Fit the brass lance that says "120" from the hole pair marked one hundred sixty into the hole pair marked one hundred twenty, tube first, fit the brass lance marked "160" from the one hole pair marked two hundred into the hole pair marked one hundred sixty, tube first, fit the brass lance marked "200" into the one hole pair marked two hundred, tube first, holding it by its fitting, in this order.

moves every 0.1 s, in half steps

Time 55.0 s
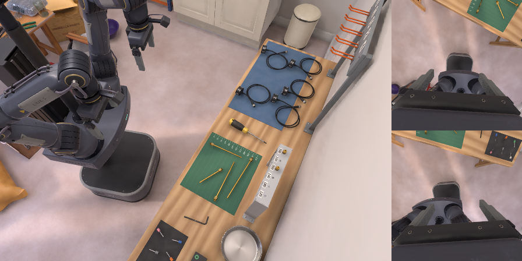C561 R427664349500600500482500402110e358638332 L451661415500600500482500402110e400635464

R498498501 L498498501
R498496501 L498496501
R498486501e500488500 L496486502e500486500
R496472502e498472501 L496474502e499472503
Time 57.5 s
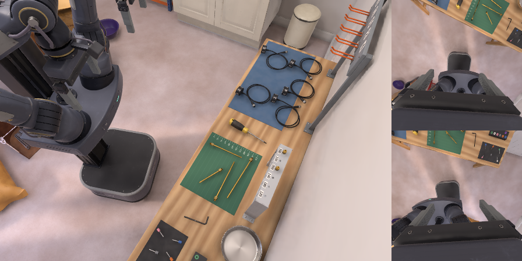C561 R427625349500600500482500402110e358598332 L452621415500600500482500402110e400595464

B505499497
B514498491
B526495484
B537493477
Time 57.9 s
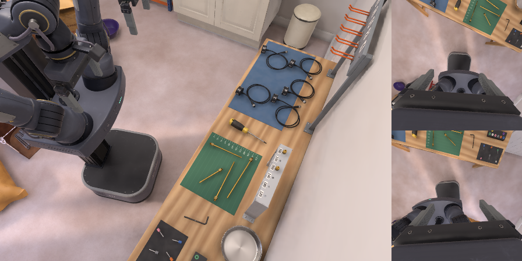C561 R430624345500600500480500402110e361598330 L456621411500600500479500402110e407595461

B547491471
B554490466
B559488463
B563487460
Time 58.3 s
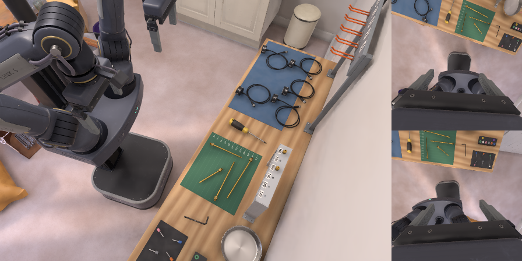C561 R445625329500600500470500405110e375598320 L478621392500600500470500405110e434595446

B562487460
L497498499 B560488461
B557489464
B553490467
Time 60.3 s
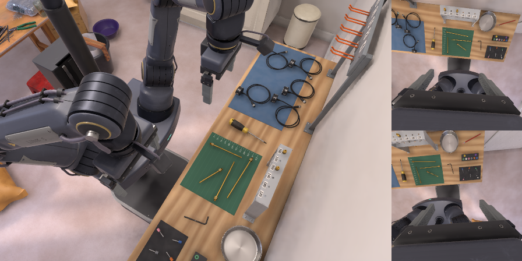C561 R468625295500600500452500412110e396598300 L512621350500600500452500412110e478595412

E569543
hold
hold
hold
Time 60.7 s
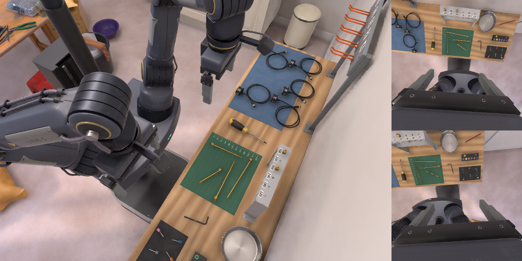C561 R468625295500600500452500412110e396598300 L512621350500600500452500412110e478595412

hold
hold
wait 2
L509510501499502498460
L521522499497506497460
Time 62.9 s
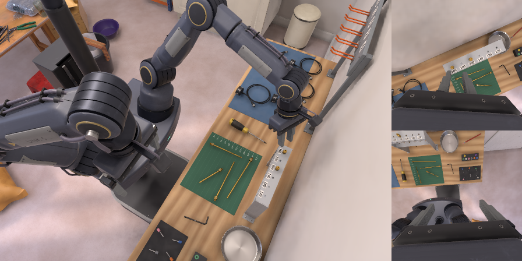C561 R468625295500600500452500412110e396598300 L573686341517595472415499447027e505607405

L523552492
L513534496
L503516497499500498500
hold
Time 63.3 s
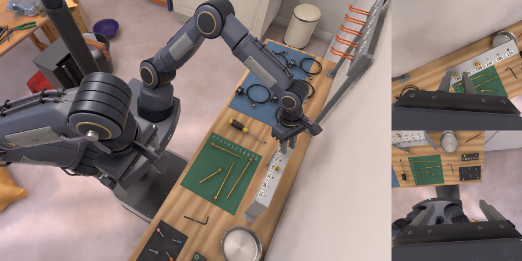C561 R468625295500600500452500412110e396598300 L576695339517594471414500448027e509611402

L498498501
hold
hold
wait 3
L496498501
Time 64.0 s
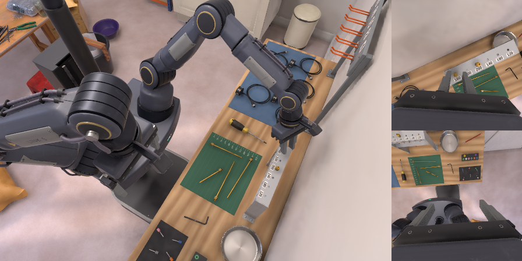C561 R468625295500600500452500412110e396598300 L576695339518594471414500448027e509611402

hold
hold
L499498503
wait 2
L499508503
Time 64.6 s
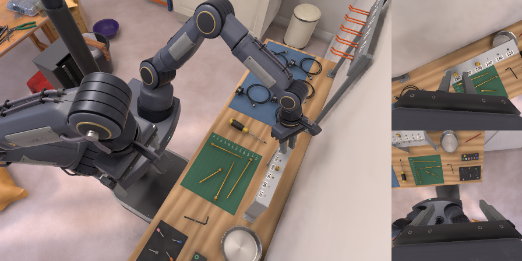C561 R468625295500600500452500412110e396598300 L576695339518594471414500448027e509611402

L500518506
L500524506
L499524504
L498522501
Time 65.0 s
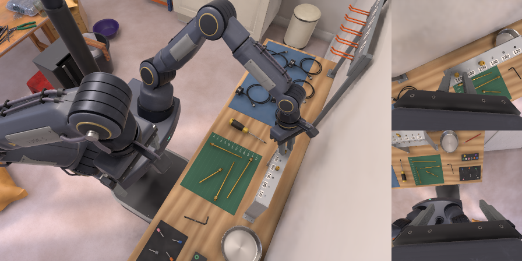C561 R468625295500600500452500412110e396598300 L577701340518594471414500448027e511612402

L498518501
hold
L499502503
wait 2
L498498501500500500473
hold
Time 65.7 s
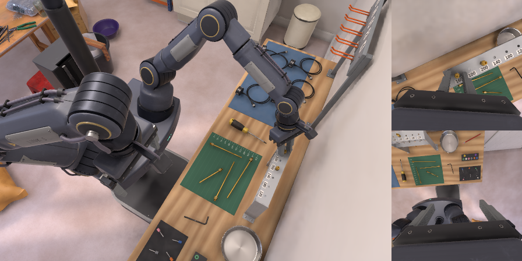C561 R468625295500600500452500412110e396598300 L577702340518594471414500448027e511613402

hold
hold
hold
hold
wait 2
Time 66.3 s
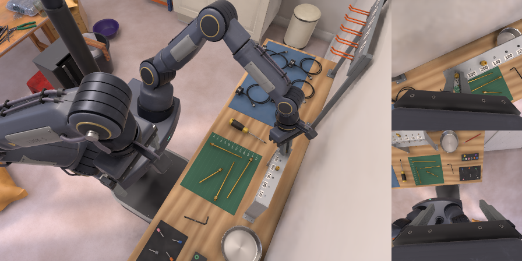C561 R468625295500600500452500412110e396598300 L577702340518594471414500448011e511613402

L498486501
L498466501
L498438501
L498416501
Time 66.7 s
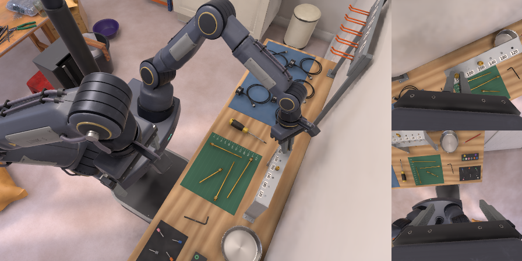C561 R468625295500600500452500412110e396598300 L577696340518594471414500448011e509611403

L498402501
L499402503
L496410501
L497420497
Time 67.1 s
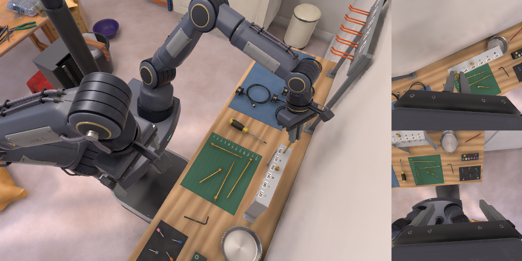C561 R468625295500600500452500412110e396598300 L577675340518594471414500448011e505607405

L490430484
L478436465
L466462442
L455486424
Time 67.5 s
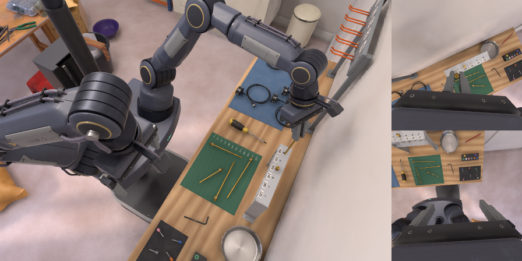C561 R468625295500600500452500412110e396598300 L572662333518594471414500448011e503606401

L453498417
L450498414
L450498415
L452500419
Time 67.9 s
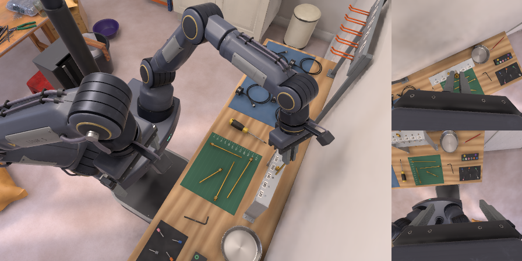C561 R468625295500600500452500412110e396598300 L562662314518594471414500448011e501608391

L457512428
L466522442
L481528468
L494524494
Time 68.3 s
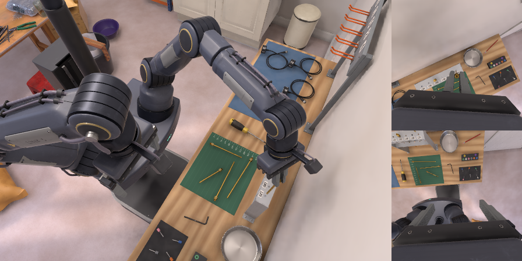C561 R468625295500600500452500412110e396598300 L555666301518594471414500448011e499611382

L499516504
L499504504
hold
hold
hold
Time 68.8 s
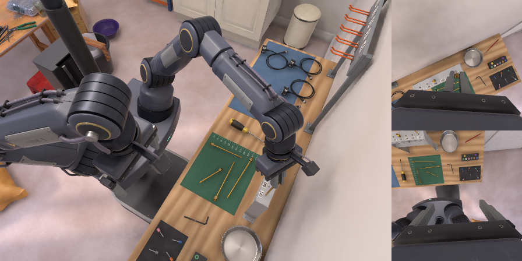C561 R468625295500600500452500412110e396598300 L555669301518594471414500448011e499611383

L499500503
L499504503
L499508503
L501508502
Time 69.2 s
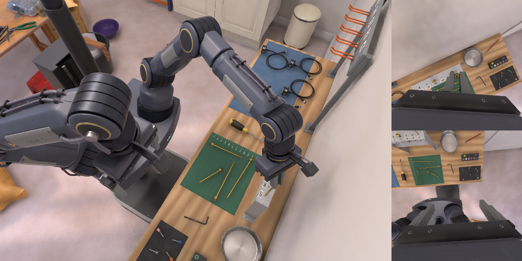C561 R468625295500600500452500412110e396598300 L555670301518594471414500448011e499611382

L501508502
L499508503
L497506503
L499506503
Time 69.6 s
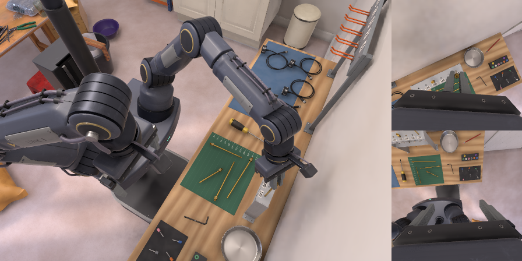C561 R468625295500600500452500412110e396598300 L555672301518594471414500448011e500611382

L499508503
L499510503
L499506503
hold
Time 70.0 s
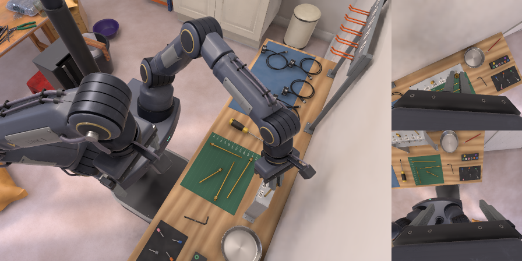C561 R468625295500600500452500412110e396598300 L555674301518594471414500448011e500611382

hold
L499508503
L499520503e497502492
L499538503
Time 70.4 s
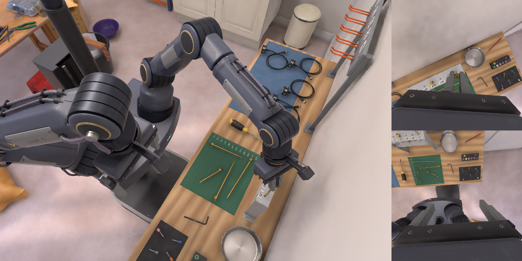C561 R468625295500600500452500412110e396598300 L555677301518594471414500448011e500611382

L496552501
L499556503
L499554503
L497542503
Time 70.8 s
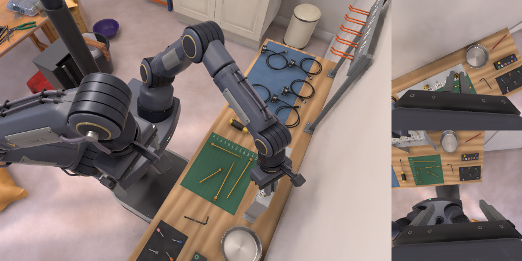C561 R468625295500600500452500412110e396598300 L555690301518594471414500448011e501613380

L497524503
L497518503
L499514503
hold
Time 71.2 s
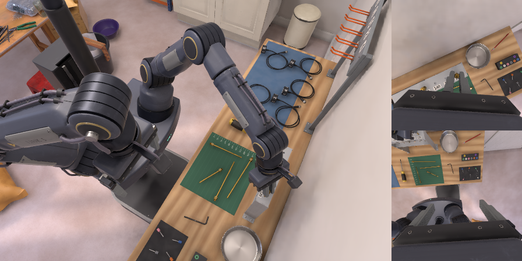C561 R468625295500600500452500412110e396598300 L555694301518594471414500448011e502614380

hold
L499498503
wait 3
L499510503
L499524503
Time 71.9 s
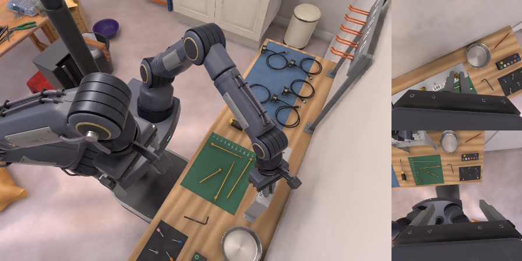C561 R468625295500600500452500412110e396598300 L555695301518594471414500448011e502614379

L499534503
L499534503
L499526503
L499516503
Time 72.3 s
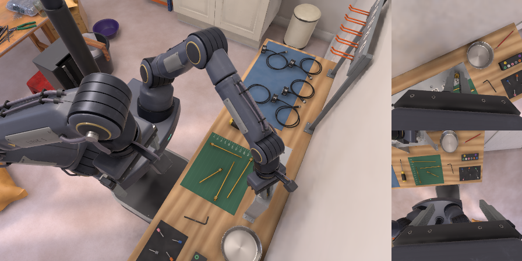C561 R468625295500600500452500412110e396598300 L555702301518594471414500448011e504616378

hold
hold
L499500503500500500516
hold
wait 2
